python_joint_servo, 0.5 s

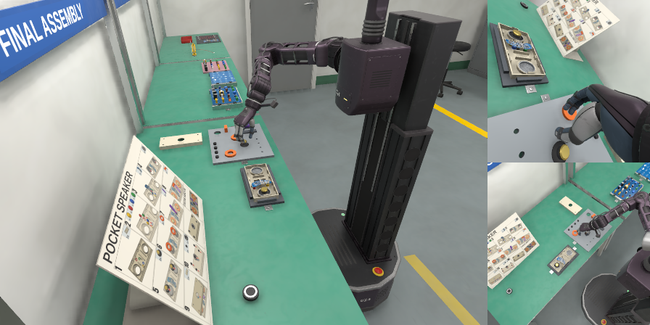R joints 83 48 -100 122 48 -54 54, 460 -70 60, 0 0 -100, 83 55 0, 32, tips 13 17 104, 19 61 105, 6 62 105, -8 34 55, -18 33 50. Torso joints 623. Base. Camera 590 924 624, -10 -82 -56, -99 15 -5
arm.servo_j([1.448, 0.842, -1.749, 2.135, 0.831, -0.949, 0.949])
arm.gripper.move(0.032)
arm.move_thumb(0.013, 0.017, 0.104)
arm.move_index(0.019, 0.061, 0.105)
arm.move_middle(0.006, 0.062, 0.105)
arm.move_ring(-0.008, 0.034, 0.055)
arm.move_little(-0.018, 0.033, 0.050)
torso.move(0.623)
base.move(0.000, 0.000, 0.000)

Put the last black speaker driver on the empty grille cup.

arm.servo_j([1.452, 0.978, -1.807, 2.119, 0.840, -0.835, 0.863])
